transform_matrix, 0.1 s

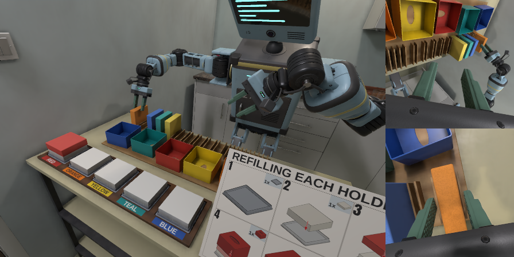R 349 -612 921, 35 -1 -94, 0 -100 1, 43. L 528 -29 1126, -22 -70 -68, 0 -70 72, 38. Base. Camera 1068 85 1339, -79 -38 -49, -46 88 5
right matrix: 0.938 -0.001 0.347 0.349 0.001 -1.000 -0.005 -0.612 0.347 0.005 -0.938 0.921; gripper: 0.043
left matrix: 0.976 0.002 -0.217 0.528 -0.155 -0.697 -0.700 -0.029 -0.153 0.717 -0.680 1.126; gripper: 0.038
base: 0.000 0.000 0.000

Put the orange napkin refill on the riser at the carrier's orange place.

right matrix: 0.938 -0.001 0.347 0.349 0.001 -1.000 -0.006 -0.612 0.347 0.006 -0.938 0.921; gripper: 0.026
left matrix: 0.976 0.002 -0.218 0.528 -0.155 -0.697 -0.700 -0.029 -0.153 0.717 -0.680 1.126
